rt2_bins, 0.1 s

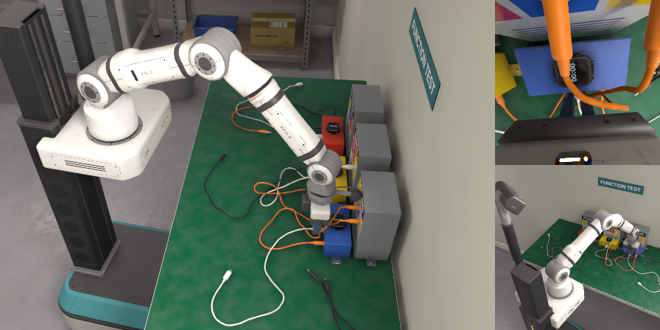R 689 -143 30, 0 0 -100, 13 -99 0, 11. Base. Camera 719 -1058 1090, -17 71 -68, 97 23 0

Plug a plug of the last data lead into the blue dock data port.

0 129 128 128 128 128 128 255 128 128 128
